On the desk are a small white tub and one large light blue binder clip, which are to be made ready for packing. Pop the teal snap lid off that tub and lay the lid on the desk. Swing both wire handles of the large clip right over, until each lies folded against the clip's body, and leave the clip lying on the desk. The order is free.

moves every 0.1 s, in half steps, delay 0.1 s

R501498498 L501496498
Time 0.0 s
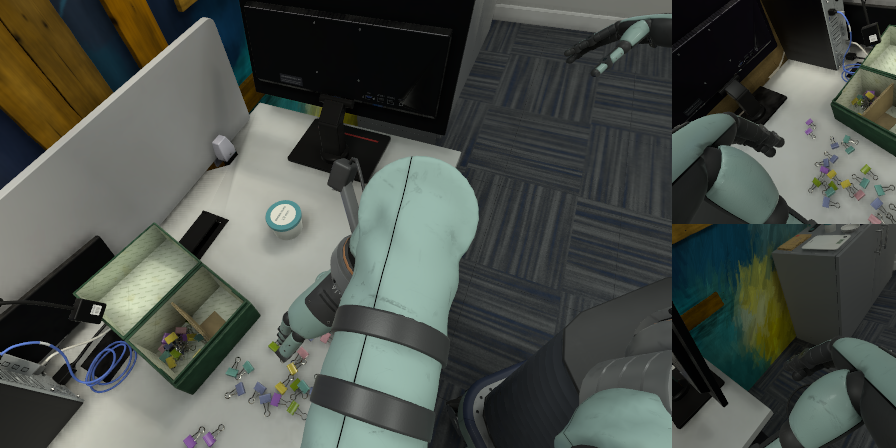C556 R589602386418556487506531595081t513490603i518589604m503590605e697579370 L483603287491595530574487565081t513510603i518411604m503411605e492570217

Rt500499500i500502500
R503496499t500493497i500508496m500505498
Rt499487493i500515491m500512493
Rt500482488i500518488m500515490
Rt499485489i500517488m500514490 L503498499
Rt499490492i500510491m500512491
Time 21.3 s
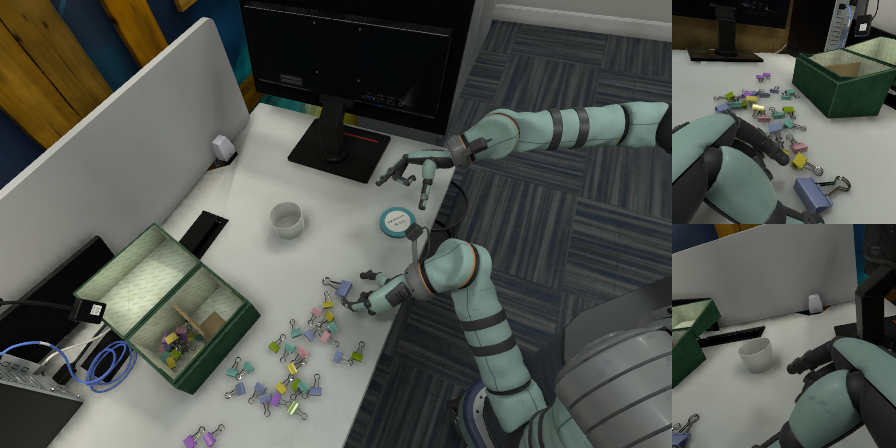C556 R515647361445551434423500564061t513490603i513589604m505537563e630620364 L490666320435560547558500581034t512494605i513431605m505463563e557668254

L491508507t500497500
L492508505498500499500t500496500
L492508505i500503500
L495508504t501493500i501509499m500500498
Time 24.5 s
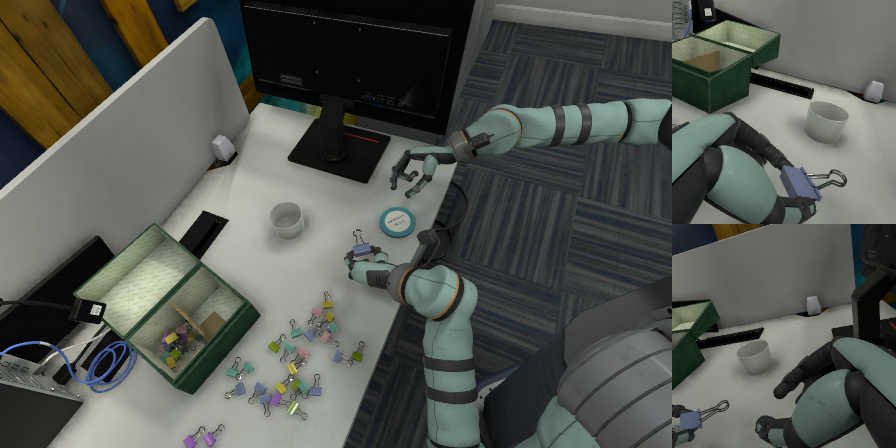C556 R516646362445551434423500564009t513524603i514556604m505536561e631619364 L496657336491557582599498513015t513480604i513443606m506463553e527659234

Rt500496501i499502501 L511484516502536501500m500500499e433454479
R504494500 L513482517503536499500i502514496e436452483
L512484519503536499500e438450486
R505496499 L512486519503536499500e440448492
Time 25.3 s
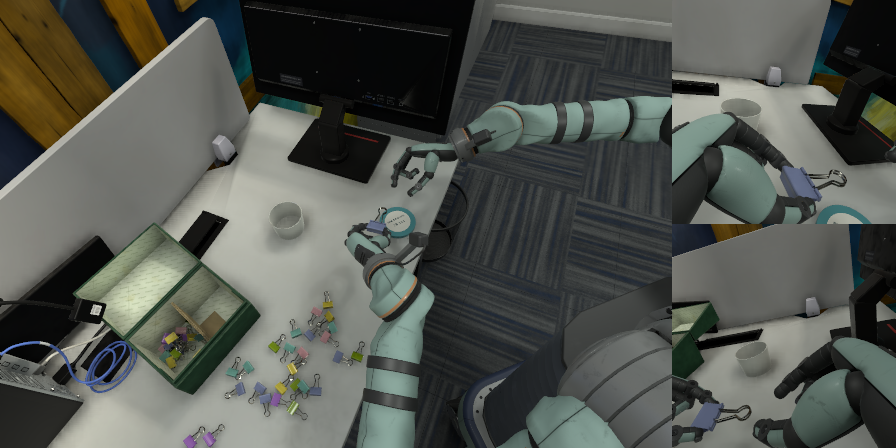C556 R517645363445551434423500564014t513521604i513558605m505537562e632619365 L502651345538554575589499455015t513480604i512444606m506463553e497634228

L514484520502536501500
R504496500 L512484519502534501500
L507488511503520499500
hold
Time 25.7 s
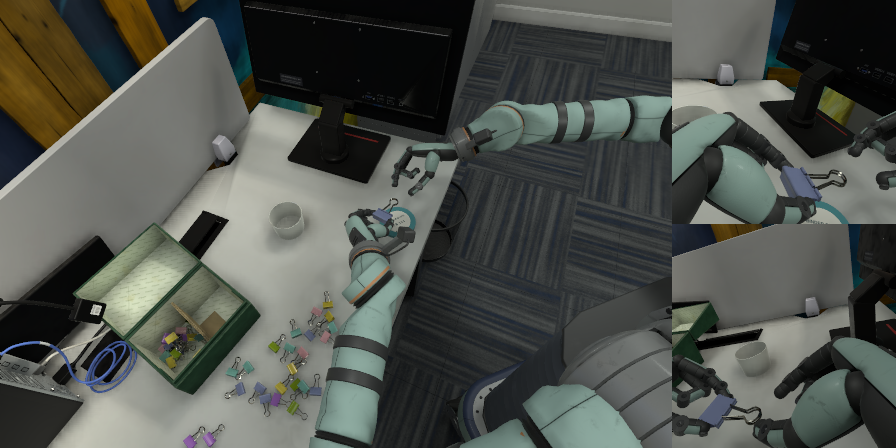C556 R517645364445551434423500564014t513521604i513558605m505537562e632619365 L505648349554553565577500436015t513480604i512444606m506463553e488621232

L504496498500502500500t501490498i502510497
R502494497 Lt500494499i501506499
Lm500500501
hold
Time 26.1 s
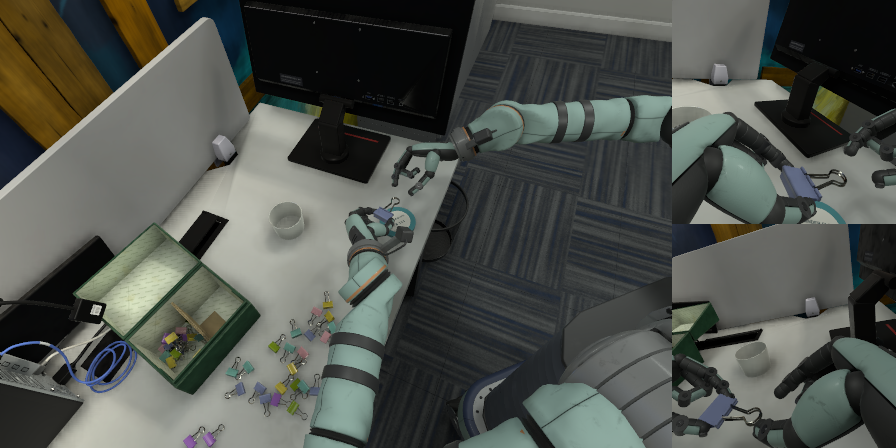C556 R517645363445551434423500564014t513521604i513558605m505537562e632619365 L505648349555553565576500436015t513481605i512443606m506463553e488620232

Lt501493499i501508498m500500502
R498502492 Lt501489498i502511497
R486512480498498499500 Lt501486497i502515496
R482518475497496498500 Lt501485496m500500499
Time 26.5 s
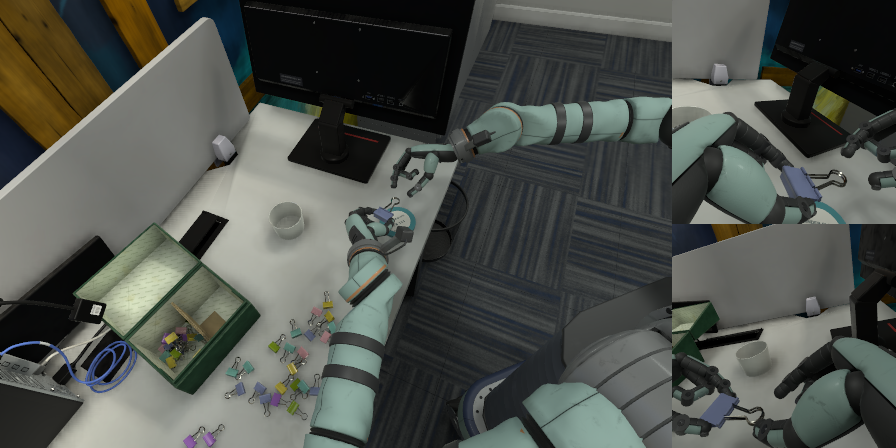C556 R516646362445550433423501564014t513521604i513558605m505537562e630620364 L505648349555553565576500436015t513480605i513443606m506463554e488620232

R486514477
R493506484
R500500493
hold
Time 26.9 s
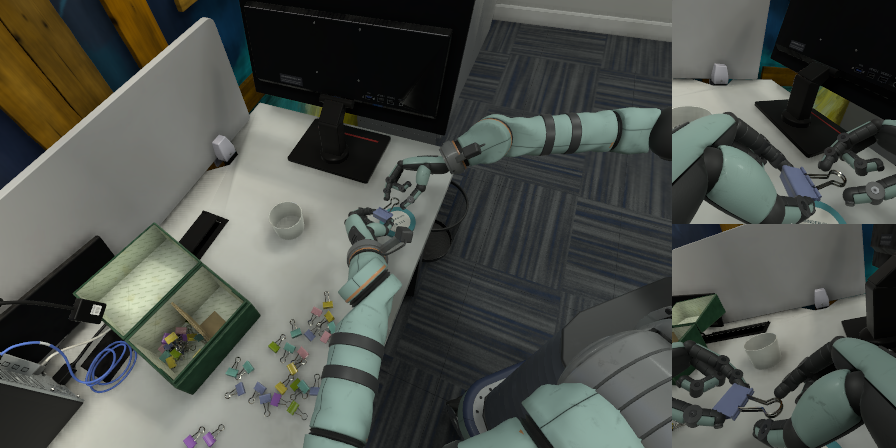C556 R513649359446550432422502563014t513521604i513558605m505537562e628621362 L505648349555553565577500436014t513480604i512443606m506463553e488620232

hold
hold
R503494499500506500500
R504492498500510500500t500503500i500497500
R504492498500508500500t500505500i500494500
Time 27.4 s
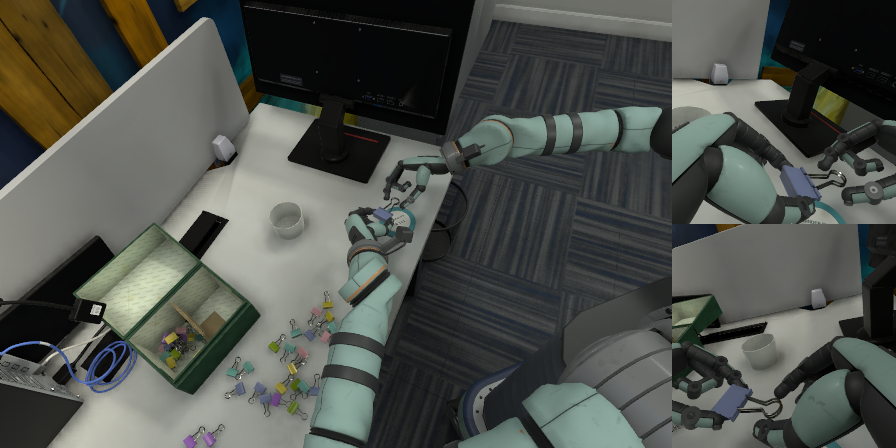C556 R513649359444550434425502566013t513521604i513557606m505537562e628620363 L505648349555553565577500436014t513480604i512443606m506463553e488620232

Rt500505500
Rt500505500i501494500
Rt500499500i501494500
Rt500503499i501496499
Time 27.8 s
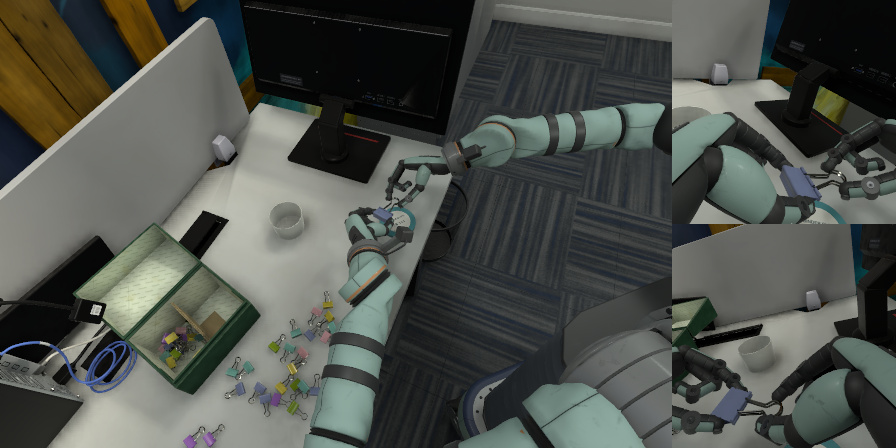C556 R513648359443550435426502567007t513524605i513552606m505537562e628619363 L505648349555553565577500436014t513480604i512443606m506463553e488620232

Rt500508498i501492497m500500498
Rt501515496i502488495m500500497
Ri502488495
Ri502491497m500500497
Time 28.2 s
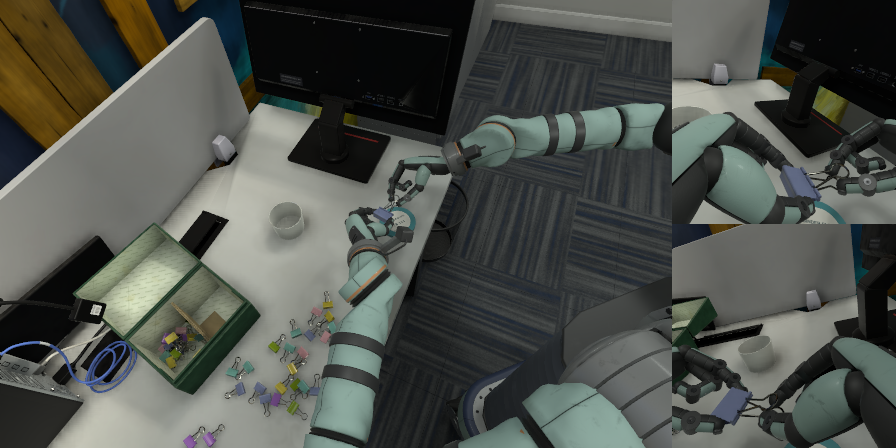C556 R513648359443550435426502567000t513532603i514544603m505537560e628619363 L505648349555553565576500436014t513480604i512443606m506463553e488620232

R504496498t500503499i500499500m500500497
Rt500499500i499502501
Rt499494502i498506503m500500504
R502498497t500497501i499505502
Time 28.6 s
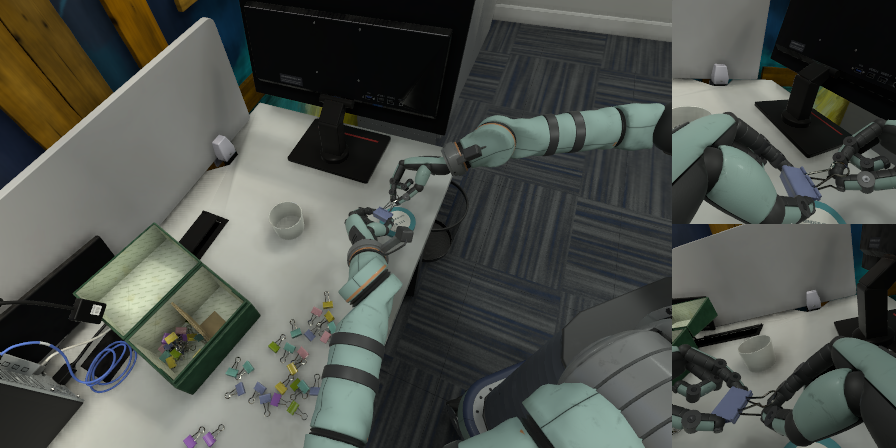C556 R513648359443550435426502567000t513532603i514543603m505537557e629619363 L505648349555553565577500436014t513480604i512443606m506463553e488620232

R500506493498496499500t500503500i500499500m500500503
R496514488498492499500t501512497i502490496m500500498
R492512486498494499500t501513496i502488496
R493508484500498500500t500506498i501495498
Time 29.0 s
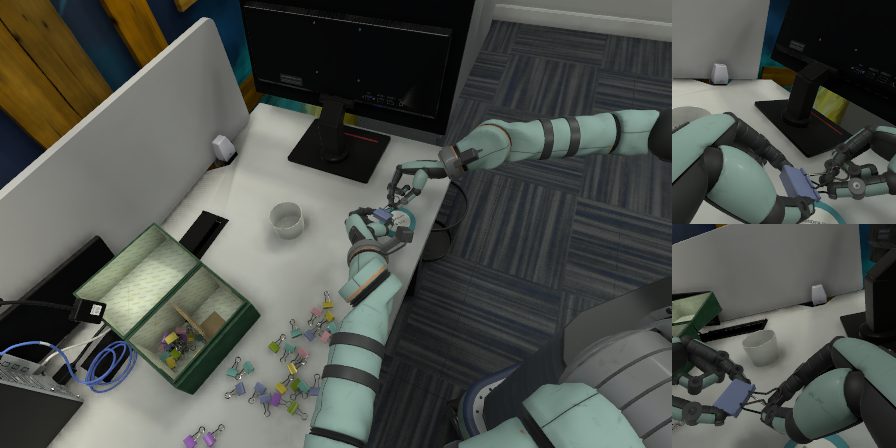C556 R512651357446550432423504564000t514535603i514544604m505537559e626621360 L505648349555553565577500436014t512479604i512443606m506463553e488620232

R492506481t500502499i500498499m500500497
R489506479i500497499 Lt503485496i503516495
R487504478t500501499i500498499 Lt503482495i503519494
R487502478t500503499i501497499m500500497 Lt503479494i504521492
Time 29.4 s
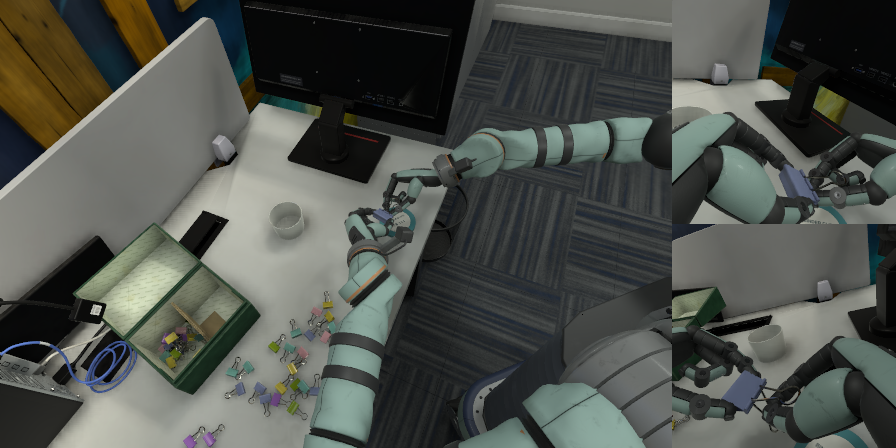C556 R509653354446550432423504564000t513534603i514544604m505537557e623622358 L505648349555553565576500436014t513480604i513444606m506463553e488620232

R490498482t500505499i501495498 Lt502481494i503519493m500499499
R498494492500500500500t500506498i501494498 Lt501487497i502513496
R514490511t499496501i499504501m500500507
R529484529t500501500i500499500m500500507
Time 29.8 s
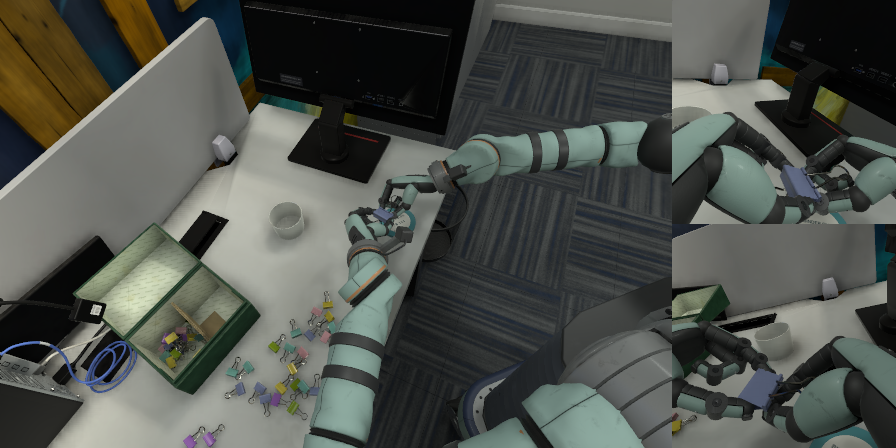C556 R508653353446550432423504564000t513534603i514544604m505537556e623622358 L505648349555553565576500436014t513480604i513444605m506462552e488620232

R532474533t500498501i500503501m500500507
R525466524t500501500i500499500m500500502
R511466509t501506498i501494498m500500499
R498470492t501511496i502489496m500500497
